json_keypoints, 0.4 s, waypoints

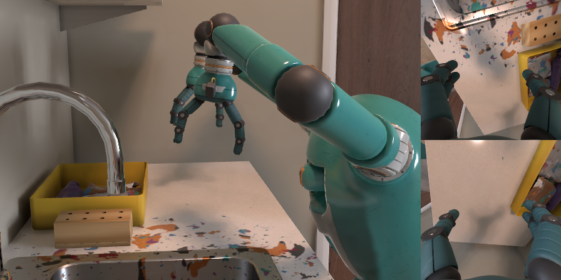R 443 -144 202, 13 0 -99, 93 35 13, 116, tips 0 -67 146, 12 66 147, -12 66 147. L 433 180 204, 14 0 -99, 95 -27 14, 115, tips 0 66 145, 12 -65 147, -12 -65 147. Base. Camera 501 1267 412, -6 -98 -18, -100 7 -1
{"right": {"points": [426.7, -144.5, 320.5, 379.9, -168.0, 192.9, 505.7, -119.9, 210.3], "thumb": [0.0, -66.9, 145.6], "index": [11.5, 66.0, 147.1], "middle": [-11.5, 66.0, 146.9]}, "left": {"points": [416.5, 179.8, 322.7, 497.7, 162.0, 213.0, 369.3, 198.4, 194.8], "thumb": [0.0, 66.4, 145.4], "index": [11.5, -65.4, 146.7], "middle": [-11.5, -65.4, 146.7]}, "base": [0.0, 0.0, 0.000]}

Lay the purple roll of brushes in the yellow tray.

{"done": true}
